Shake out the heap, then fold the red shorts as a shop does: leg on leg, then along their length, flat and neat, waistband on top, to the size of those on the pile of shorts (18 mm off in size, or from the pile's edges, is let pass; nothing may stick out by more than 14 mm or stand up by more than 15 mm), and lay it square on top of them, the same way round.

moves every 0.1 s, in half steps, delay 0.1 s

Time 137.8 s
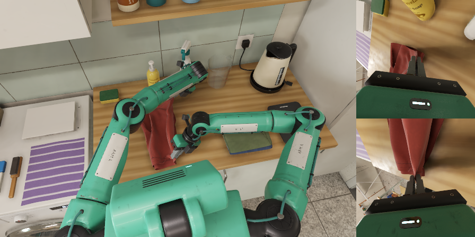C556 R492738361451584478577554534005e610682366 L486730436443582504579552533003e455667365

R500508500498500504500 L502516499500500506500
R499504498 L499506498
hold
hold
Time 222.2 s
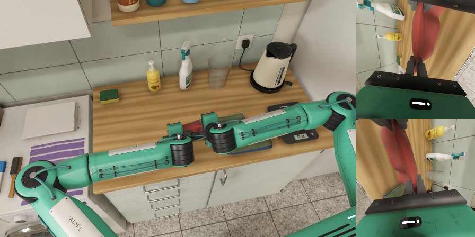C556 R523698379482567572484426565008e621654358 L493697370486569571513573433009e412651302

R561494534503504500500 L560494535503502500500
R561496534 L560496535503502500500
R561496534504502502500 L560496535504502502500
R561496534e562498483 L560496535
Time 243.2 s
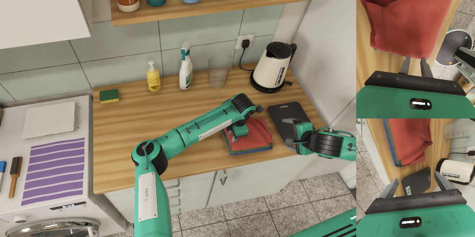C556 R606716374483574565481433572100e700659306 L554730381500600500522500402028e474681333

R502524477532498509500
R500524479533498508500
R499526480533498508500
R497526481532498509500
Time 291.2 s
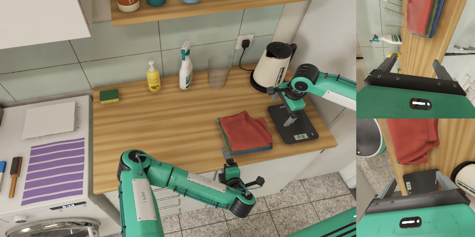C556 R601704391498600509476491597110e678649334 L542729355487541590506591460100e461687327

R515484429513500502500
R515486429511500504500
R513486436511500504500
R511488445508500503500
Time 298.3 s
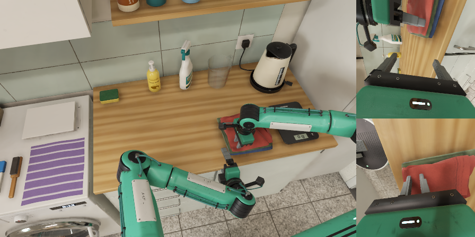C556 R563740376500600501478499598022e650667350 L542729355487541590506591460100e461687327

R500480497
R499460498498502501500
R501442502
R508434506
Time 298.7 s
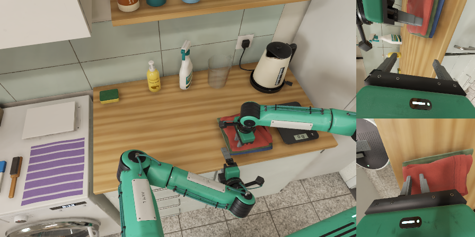C556 R563736377500600500479500598022e650665350 L541729355487541590506591460100e461687327

R521434521
R536440535
R544448547e520470493
R546454550
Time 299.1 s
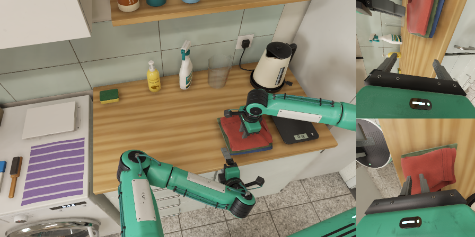C556 R567723381499600500479500598022e654659349 L541729355487541590506591460100e461687327

R546460550500498500500
R545466551502496499500
R545472551
R543476553502498499500
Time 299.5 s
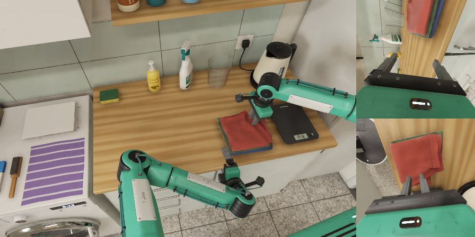C556 R577715392500600500478500598022e658655347 L542729355487541590506591460100e461687327

R539482548500498500500
R531488539500498500500
R521492527
R512494516
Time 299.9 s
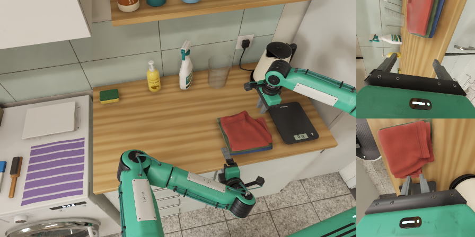C556 R585712402500600499476501597022e660654347 L542729355487541590506591460100e461687327

hold
R500498500
hold
hold
R501496492502500499540
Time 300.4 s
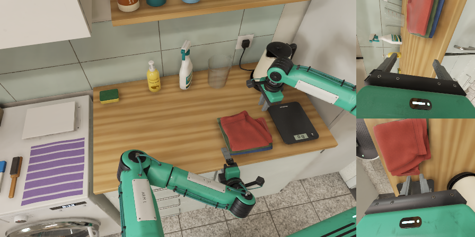C556 R587711405500600500476500597022e660654347 L542729355487541590506591460100e461687327

R505494485503500500540e510494496
R510490472506500500540e525492486
R517486461507500502540e535496480
R523482448507500502540e547498472
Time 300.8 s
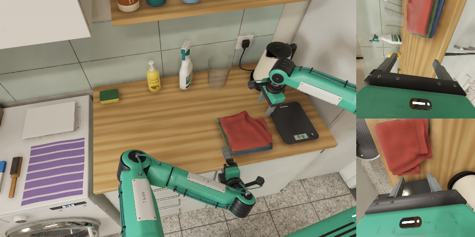C556 R589710402500600502476498597070e663652345 L542729355487541590506591460100e461687327

R528480441510500502500e554494464
R529480435511500504500e555492460
R529478435511502504500
R530476434510502502500
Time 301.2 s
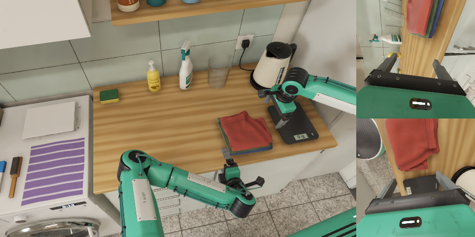C556 R593707392498600508476492597110e674651337 L542729355487541590506591460100e461687327

R530478434510500502500
R530478434510500502500
R528478438510500502500
R525480446510500502500
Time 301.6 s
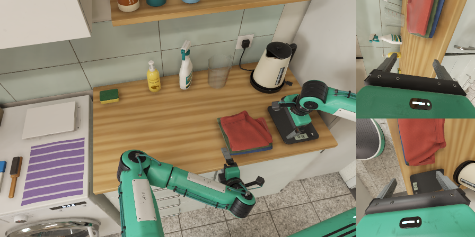C556 R601702377496598517477482596110e686650326 L542729355487541590506591460100e461687327

R519484455507502502500
R512490468504502502500
R507494481503500500500
R502496490
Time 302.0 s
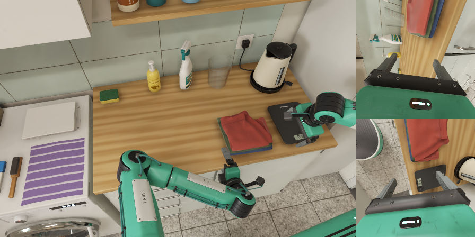C556 R605700369495597523478477595110e693650318 L542729355487541590506591460100e461687327

R499496496
hold
hold
L496494495499500498500
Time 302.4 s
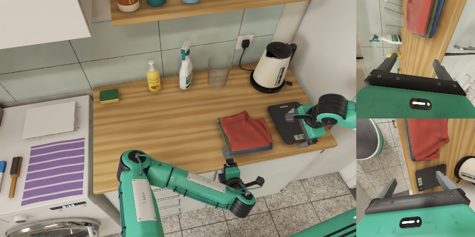C556 R606699367494597523478476595110e693650317 L542729355487541590506591460100e461687327

L492490494496500498500
L484482490490500498500
L475474487486500499500
L469466482482498497500
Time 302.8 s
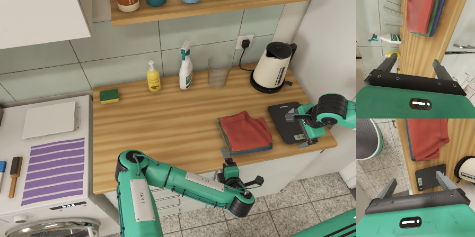C556 R606699367494597523478476595110e693650317 L540727354487544589507590456100e459686327

L464460481478498496500
L462458480476498497500
L460458479476498497500
L461458476475498495500e453472485
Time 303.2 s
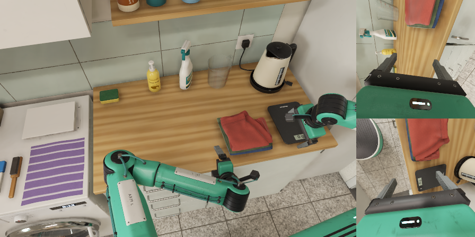C556 R606699367494597523478476595110e693650317 L533720351487558581509582443100e450682325

L461456476475498495500e453468485
L462456478478498496500e454460487
L463458479478498496500e457438490
L467462481479498497500e459424493
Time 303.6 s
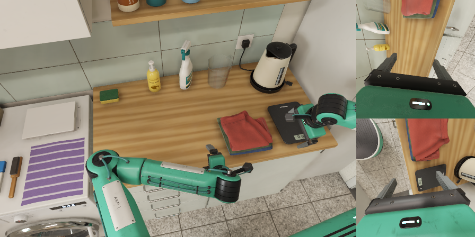C556 R606699367494597523478476595110e693650317 L525711346489572569512570429100e440676322

L473470484482498497500e468434491
L481480487487500498500e478458490
L488486492493500498500
hold
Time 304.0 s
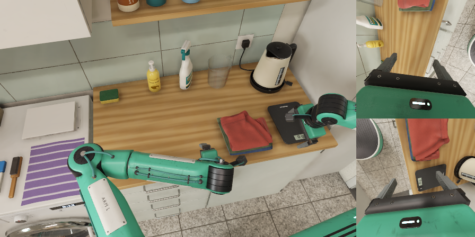C556 R606699367494597523478476595110e693650317 L520705343490580559514560421100e433663320

L497496497
hold
hold
hold
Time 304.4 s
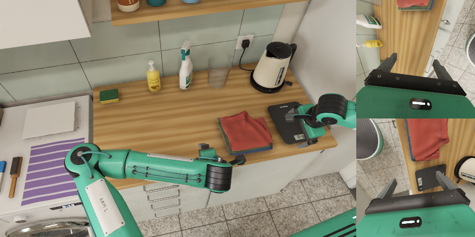C556 R606699367494597523478476595110e693650317 L519704343490581558514559420100e433662320

hold
hold
hold
hold
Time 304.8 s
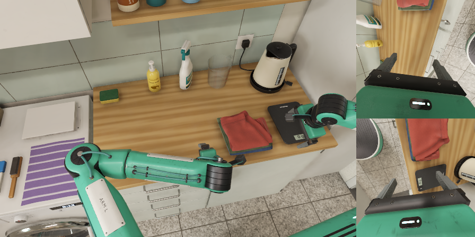C556 R606699367494597523478476595110e693650317 L519704343490581558514559420100e433662320

hold
hold
hold
hold
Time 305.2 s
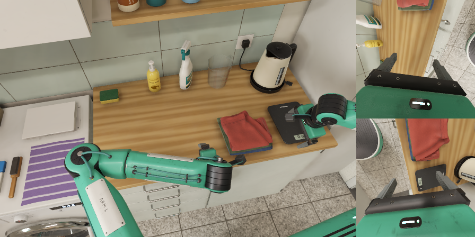C556 R606699367494597523478476595110e693650317 L519704343490581558514559420100e433662320

done
